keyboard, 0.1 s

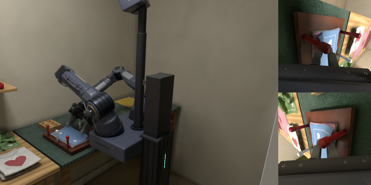R -455 612 1308, -44 70 -55, 44 71 55, 16. L -331 613 1208, -44 71 -55, -44 -71 -55, 16. Base. Camera 680, 1 27 96, 100 -4 0

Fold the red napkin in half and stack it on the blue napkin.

R> d2 r3 w2 L> d2 r3 w2
